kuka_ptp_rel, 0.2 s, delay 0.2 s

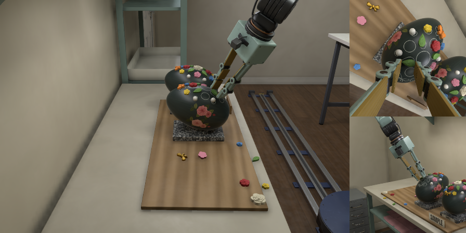R joints -26 35 103 -49 38 31, 845 219 1067, 40 -32 -86, 44 -76 48, 33. Torso joints 149. Base. Camera 965 1257 1446, 4 -90 -43, -100 -4 -1

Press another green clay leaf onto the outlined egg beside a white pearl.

PTP_REL {A1 -0.52, A2 0.05, A3 0.67, A4 -3.00, A5 0.06, A6 -1.66}
GRIP(28.2)
